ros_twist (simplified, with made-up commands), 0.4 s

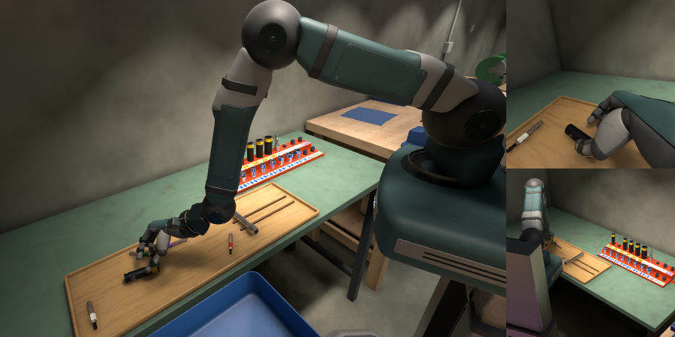R 610 288 46, 21 65 -73, 95 -31 0, 22, tips 15 21 124, 15 72 125, 6 44 74. Base. Camera 147 557 554, 44 -75 -49, -87 -49 -3

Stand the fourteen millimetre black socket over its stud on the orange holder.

twist: {linear: {x: 0.008, y: 0.029, z: -0.040}, angular: {x: -0.01, y: 0.00, z: 0.03}}
gripper: {position: 0.022}
thumb: {thumb_x: 0.000, thumb_y: 0.000, thumb_z: 0.000}
index: {index_x: 0.000, index_y: 0.000, index_z: 0.000}
middle: {middle_x: 0.000, middle_y: 0.000, middle_z: 0.000}
cmd_vel: {linear: {x: 0.000, y: 0.000}, angular: {z: 0.000}}
